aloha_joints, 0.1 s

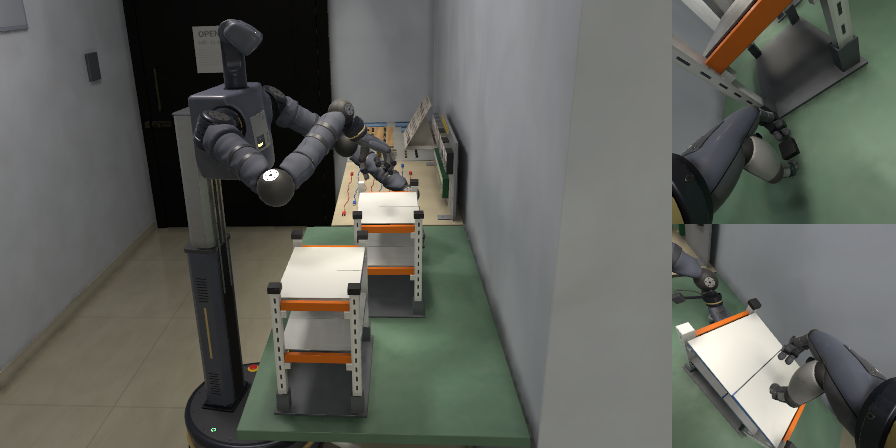R joints 67 40 -52 117 61 -88 35, 512 -104 394, -1 1 -100, 87 50 0, 40, tips 15 19 124, 23 74 125, 6 75 125, -10 40 66, -21 39 60. L joints 53 30 -83 53 111 -44 -75, 572 163 17, 0 0 -100, -25 97 0, 41, tips 15 -19 124, 24 -75 125, 6 -74 125, -10 -40 66, -22 -40 59. Torso joints 859. Base. Camera 843 -1792 903, -24 90 -36, 97 25 -4
[0.931, 0.516, -1.452, 0.926, 1.943, -0.763, -1.310, 0.42, 0.015, -0.019, 0.124, 0.024, -0.075, 0.125, 0.006, -0.074, 0.125, -0.010, -0.040, 0.066, -0.022, -0.040, 0.059, 1.167, 0.691, -0.907, 2.046, 1.068, -1.532, 0.613, 0.42, 0.015, 0.019, 0.124, 0.023, 0.074, 0.125, 0.006, 0.075, 0.125, -0.010, 0.040, 0.066, -0.021, 0.039, 0.060, 0.859, 0.000, 0.000, 0.000]

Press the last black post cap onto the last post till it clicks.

[0.931, 0.517, -1.453, 0.928, 1.942, -0.762, -1.308, 0.38, 0.015, -0.022, 0.124, 0.024, -0.071, 0.125, 0.006, -0.070, 0.125, -0.010, -0.040, 0.066, -0.022, -0.040, 0.059, 1.167, 0.691, -0.907, 2.046, 1.069, -1.532, 0.613, 0.41, 0.015, 0.019, 0.124, 0.023, 0.074, 0.125, 0.007, 0.074, 0.125, -0.010, 0.040, 0.066, -0.021, 0.039, 0.060, 0.859, 0.000, 0.000, 0.000]
